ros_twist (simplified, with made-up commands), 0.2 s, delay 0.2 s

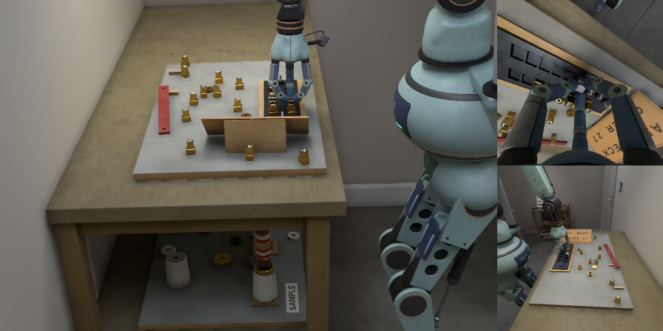R 352 24 58, 1 6 -100, 1 100 6, 12, tips 0 -13 146, 13 7 147, -12 7 147. Base. Camera 390 1538 722, 4 -87 -49, -100 -2 -4

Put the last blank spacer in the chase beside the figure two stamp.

twist: {linear: {x: 0.000, y: -0.001, z: -0.017}, angular: {x: 0.00, y: 0.00, z: 0.00}}
gripper: {position: 0.000}
thumb: {thumb_x: 0.000, thumb_y: 0.000, thumb_z: 0.000}
index: {index_x: 0.000, index_y: 0.000, index_z: 0.000}
middle: {middle_x: 0.000, middle_y: 0.000, middle_z: 0.000}
cmd_vel: {linear: {x: 0.000, y: 0.000}, angular: {z: 0.00}}
